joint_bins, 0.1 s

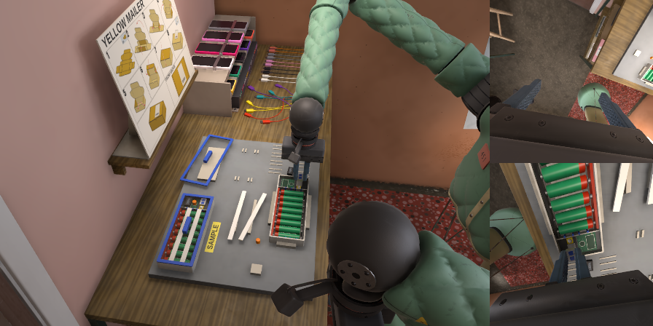R joints 121 33 -118 120 -72 69 -5, 629 -54 66, 0 0 -100, 99 -13 0, 15. L joints 146 72 -121 104 111 -108 31, 630 536 325, 0 0 -100, 0 -100 0, 110. Torso joints 490. Camera 741 786 865, 4 -74 -67, -100 -4 -2

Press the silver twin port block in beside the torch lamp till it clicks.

128 128 128 128 128 128 128 23 128 128 128 128 128 128 128 255 128
